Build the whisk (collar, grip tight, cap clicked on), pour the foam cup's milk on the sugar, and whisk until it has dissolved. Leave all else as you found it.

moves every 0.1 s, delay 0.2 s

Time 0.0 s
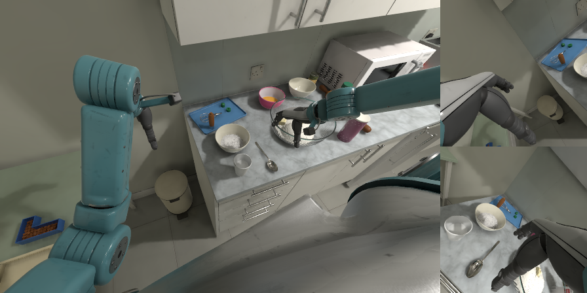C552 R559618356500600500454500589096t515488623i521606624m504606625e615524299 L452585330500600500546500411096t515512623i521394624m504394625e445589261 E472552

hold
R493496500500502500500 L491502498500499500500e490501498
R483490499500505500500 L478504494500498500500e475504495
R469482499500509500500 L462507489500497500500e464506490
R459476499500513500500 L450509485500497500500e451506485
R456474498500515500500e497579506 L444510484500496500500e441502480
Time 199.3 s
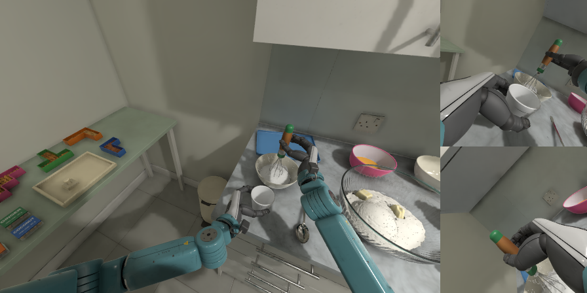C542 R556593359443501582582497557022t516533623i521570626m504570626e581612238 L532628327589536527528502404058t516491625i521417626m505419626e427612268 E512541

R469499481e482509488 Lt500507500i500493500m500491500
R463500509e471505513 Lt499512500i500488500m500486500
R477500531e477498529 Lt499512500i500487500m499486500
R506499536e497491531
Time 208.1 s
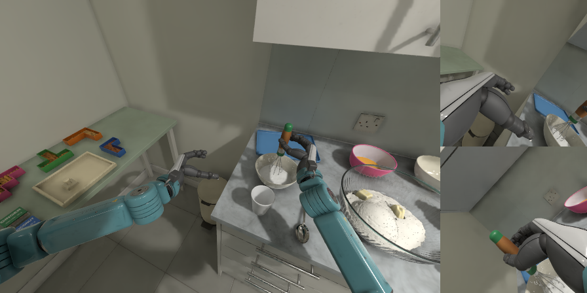C542 R548593360443501582582497557022t516533623i521570626m506570626e576612242 L490603345586535537540500408090t515506625i521400626m504401626e393592274 E512541

R520499467e521503469
R535500491e529495488 L501500500
R534500517e523490511
R511500531e502492526
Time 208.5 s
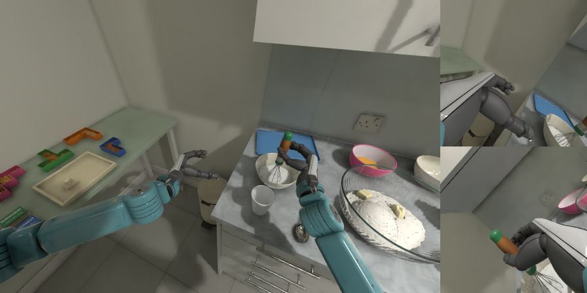C542 R554593352443501582582497557022t516533623i521570626m506570626e580614232 L490603345586535537540500408090t515506625i521400626m504401626e393592275 E512541

R484500528e482497527
R469499510e475504513
R472499490e480507496
R490500479e496506483
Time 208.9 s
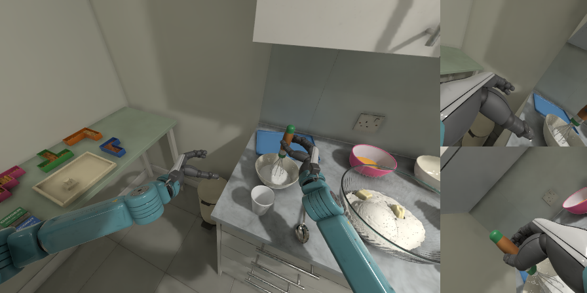C542 R550592360443500582582497557022t516533623i521570626m506570626e577612241 L490603345586535537540500408090t515506625i521400626m504401626e393592274 E512541

R507499478e510503480
R511500486
hold
hold
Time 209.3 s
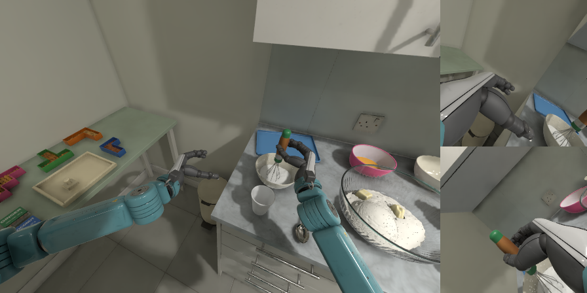C542 R551593353443501583582497556022t516533623i521570626m506570626e578614234 L490603345586535537540500408090t515506625i521400626m504401626e393592274 E512541

R499500500
hold
Rt504526489
hold
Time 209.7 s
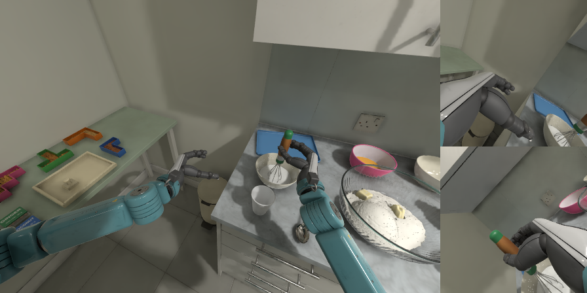C542 R551592353443500582582497557022t516533623i521570626m506570626e578614234 L490603345586535537540500408090t515506625i521400626m504401626e393592274 E512541

hold
hold
hold
hold
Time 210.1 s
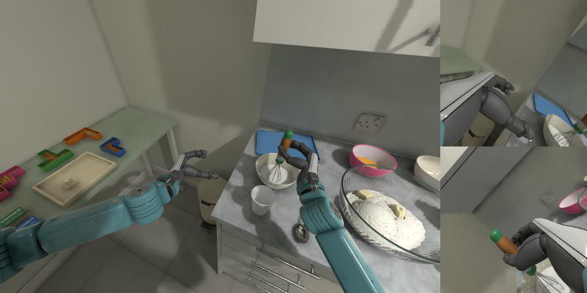C542 R551592353443500582582497557022t517533623i521570626m506570626e578614234 L490603345586535537540500408090t515506625i521400626m504401626e393592274 E512541

hold
hold
hold
hold
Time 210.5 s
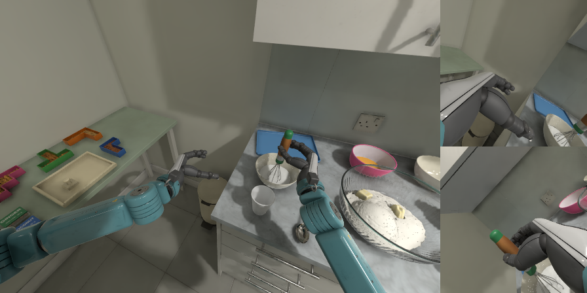C542 R551592353443500582582497557022t517533623i521570626m506570626e578614234 L490603345586535537540500408090t515506625i521400626m504401626e393592274 E512541

hold
hold
hold
hold
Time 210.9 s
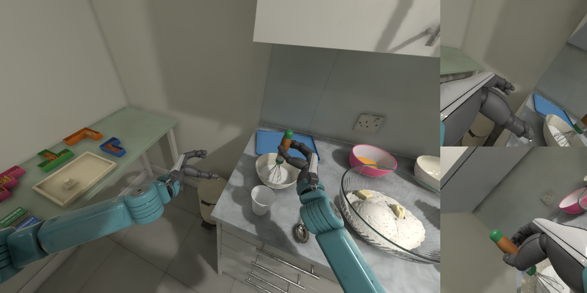C542 R551592353443500582582497557022t517533623i521570626m506570626e578614234 L490603345586535537540500408090t515506625i521400626m504401626e393592274 E512541

hold
hold
hold
hold
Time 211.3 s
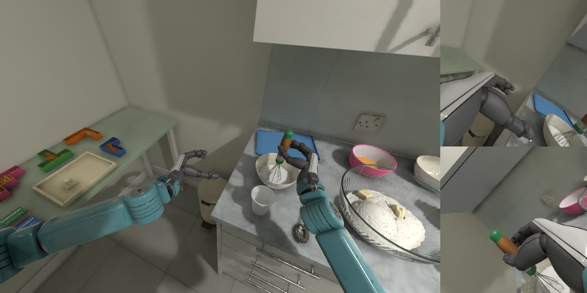C542 R551592353443500582582497557022t517533623i521570626m506570626e578614234 L490603345586535537540500408090t515506625i521400626m504401626e393592274 E512541

hold
hold
hold
hold
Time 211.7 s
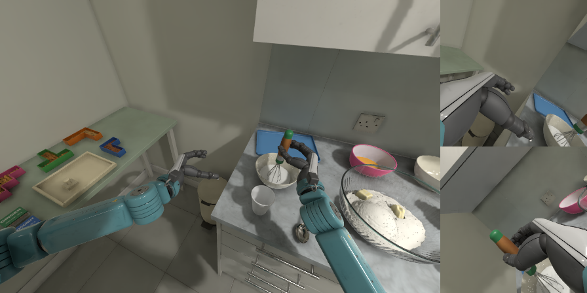C542 R551592353443500582582497557022t517533623i521570626m506570626e578614234 L490603345586535537540500408090t515506625i521400626m504401626e393592274 E512541

hold
hold
hold
hold
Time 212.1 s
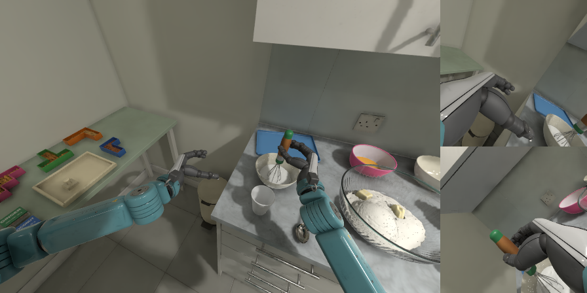C542 R551592353443500582582497557022t517533623i521570626m506570626e578614234 L490603345586535537540500408090t515506625i521400626m504401626e393592274 E512541

R499500496
R496500495
R488500509
R483499526
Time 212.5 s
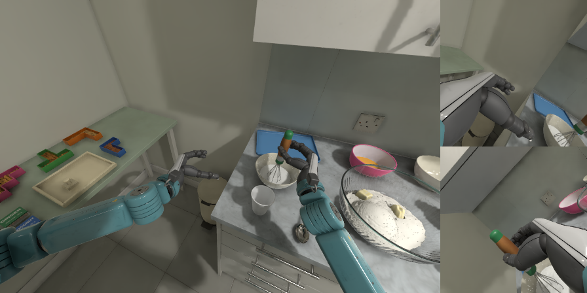C542 R550593352443501582582497557022t517533623i521570626m506570626e578614233 L490603345586535537540500408090t515506625i521400626m504401626e393592274 E512541

R501499532
R525500525e517489519
R537500499e531493496
R531500474e529499475
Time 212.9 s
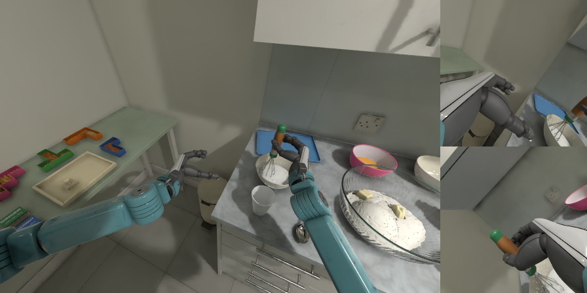C542 R551592363443500582582497557022t517533623i521570626m506570626e576612242 L490603345586534537540500408090t515506625i521400626m504401626e393592274 E512541

R503500464e510506468
R476499470e487510477
R463500496e472509501
R468500522e470502523
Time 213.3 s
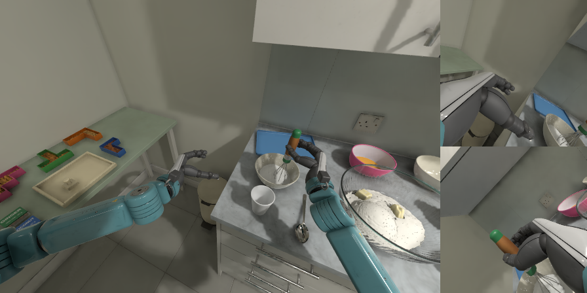C542 R552593351443501582582497557022t517533623i521570626m506570626e581614232 L490603345586535537540500408090t515506625i521400626m504401626e393592274 E512541

R493499536e488494532
R520500532e509489526
R536500508e526492503
R535500481e531497480
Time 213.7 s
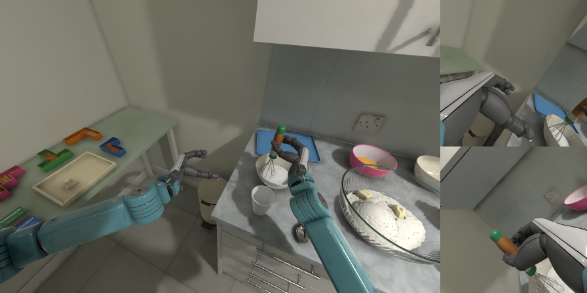C542 R552593363443500582582497557022t517533623i521570626m506570626e575612242 L490603345586535537540500408090t515506625i521400626m504401626e393592274 E512541

R511500465e516504469
R484499465e495509472
R469499489e479508494
R471500516e474503517
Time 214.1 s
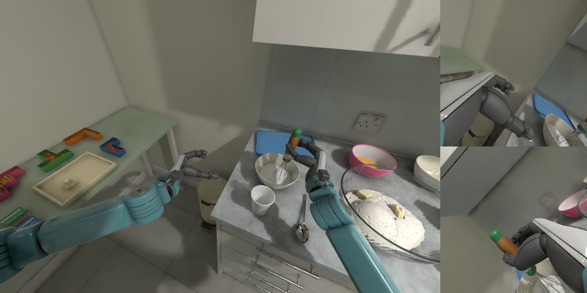C542 R555593352443501582582497557022t517533623i521570626m506570626e581613232 L490603345586535537540500408090t515506625i521400626m504401626e393592274 E512541

R489500530e485497527
R508500528e501493524
R523499511e516493508
R527499492e523496491
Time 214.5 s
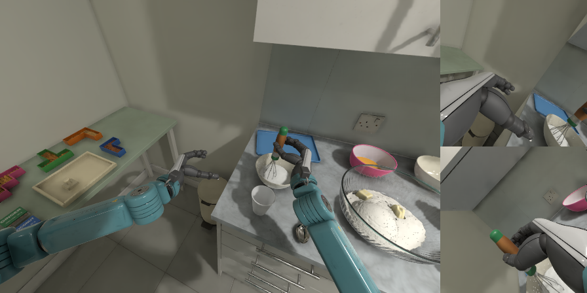C542 R550592360443500582582497557022t517533623i521570626m506570626e576613240 L490603345586535537540500408090t515506625i521400626m504401626e393592274 E512541

R513500477e515502479
R493500473e500506477
R474500484e483508489
R466500502e473506506
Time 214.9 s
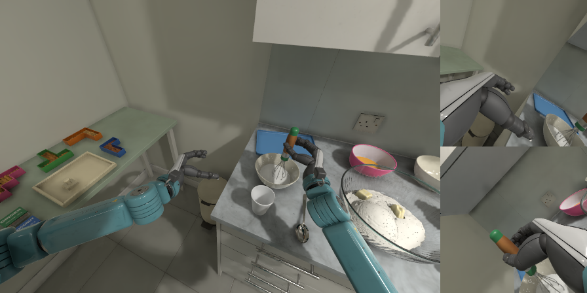C542 R554592354443501582582497557022t517533623i521570626m506570626e581613234 L490603345586535537540500408090t515506625i521400626m504401626e393592274 E512541

R481500524m499489496e480499523
R504500536e496491531
R528500522e517490517
R539500498e531493495
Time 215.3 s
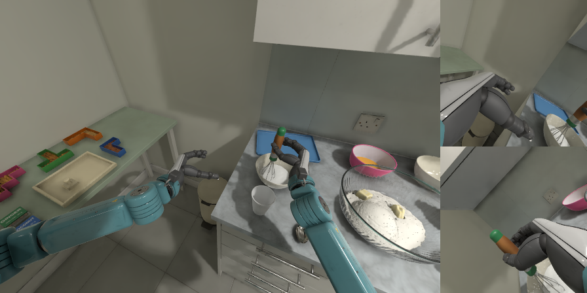C542 R548593361443500582582497557022t517533623i521570626m505569626e574613241 L490603345586535537540500408090t515506625i521400626m504401626e393592274 E512541

R526499473e526501475
R501499462e509507467
R475500475e485510480
R461500497e470508502
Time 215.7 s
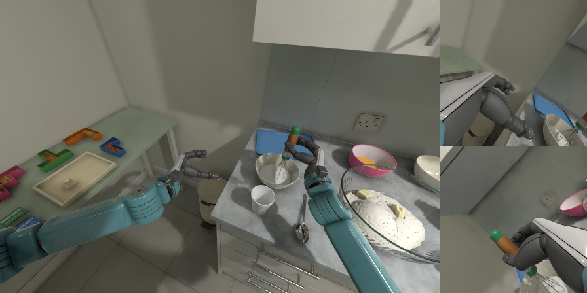C542 R557592354443501582582497557022t517533623i521570626m504569626e583613234 L490603345586535537540500408090t515506625i521400626m504401626e393592274 E512541

R472500523e473501523
R494499538e488493534
R522499528e512490523
R538500507t501526489e529491502
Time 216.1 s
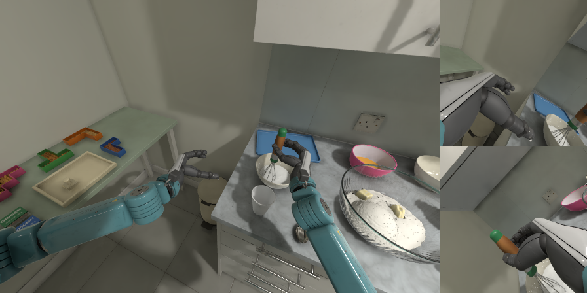C542 R547592360443500582582497557022t517532623i521570626m504569626e574613240 L490603345586535537540500408090t515506625i521400626m504401626e393592274 E512541

R531500479e529498479
R511499463e516505467
R484500473e493508478
R468499494e476507499
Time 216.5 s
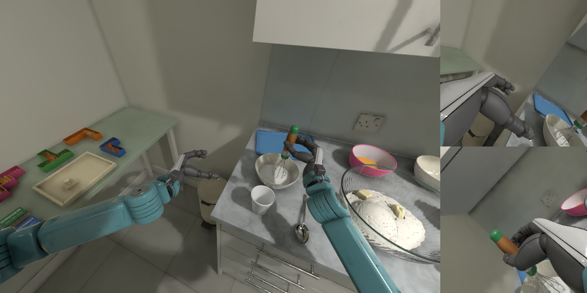C542 R557593355443501582582497557022t516533623i521570626m504570626e583612235 L490603345586535537540500408090t515506625i521400626m504401626e393592274 E512541

R472500516e475503517
R488500527e485497525
R509499521e503494517
R522500508e515494505
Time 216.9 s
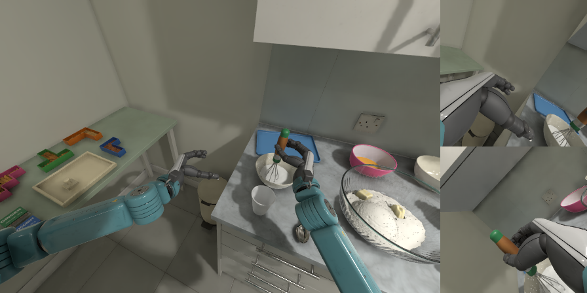C542 R548592359443500582582497557022t516533623i521570626m504570626e575614239 L490603345586535537540500408090t515506625i521400626m504401626e393592274 E512541

R519500500e514497499
Re506499499
hold
hold
